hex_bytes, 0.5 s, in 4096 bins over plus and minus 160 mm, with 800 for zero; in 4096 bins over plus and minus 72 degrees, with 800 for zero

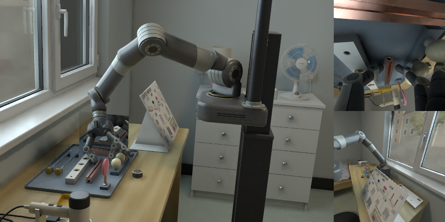R -240 619 1557, 14 84 -52, 97 -21 -9, 31, tips 0 -28 175, 30 122 159, 0 26 178, -30 124 157. Base. Camera 653, 1 25 97, 100 -5 0

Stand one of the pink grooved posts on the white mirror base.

8047FF807800800800DBD80083F8018008008008007C3809800800800800800800
